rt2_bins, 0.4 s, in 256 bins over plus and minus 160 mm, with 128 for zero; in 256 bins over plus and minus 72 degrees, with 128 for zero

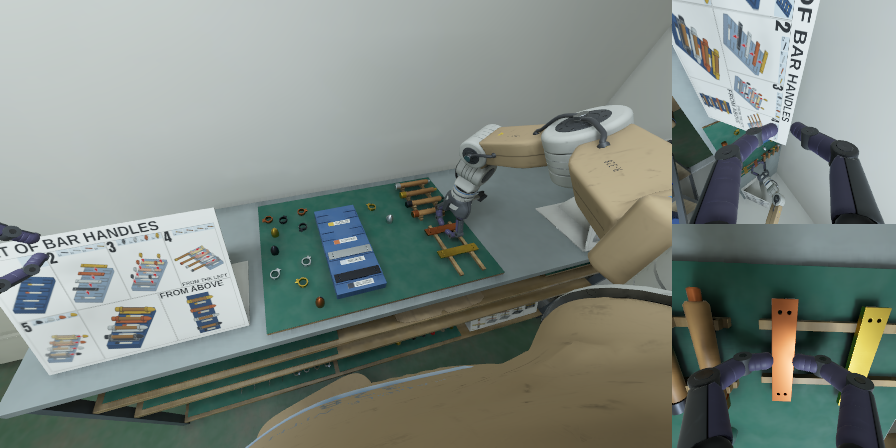R 387 -561 820, 0 0 -100, -98 20 0, 19, tips 0 -19 130, 0 16 130. L 462 271 1130, 55 -51 -67, 77 0 64, 14, tips 0 16 146, 0 -15 147. Base. Head -26 49. Camera 88 -35 1418, 59 -29 -75, -44 -90 0

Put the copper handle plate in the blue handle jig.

0 128 128 136 128 128 128 248 128 127 129 128 129 128 128 128 128 128 128 128 227 128 128 128 128 128 128 128 128 128 128 128
